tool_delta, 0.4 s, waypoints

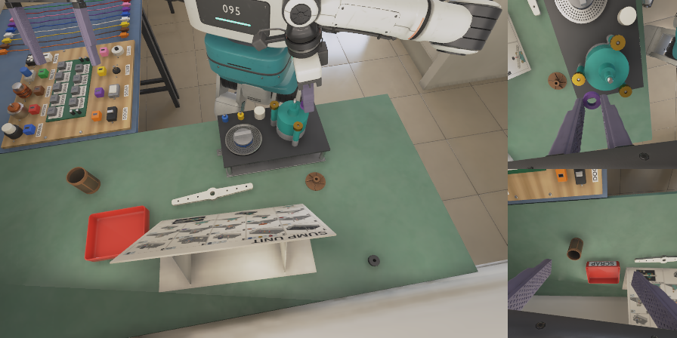R -466 448 526, -3 88 -48, 100 0 -6, 128. L 118 536 452, 19 98 0, -7 2 100, 26. Base. Camera 1572, -3 90 44, 100 3 0

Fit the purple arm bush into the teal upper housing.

R500500500500500500500 L521532496496500489489 B500500500
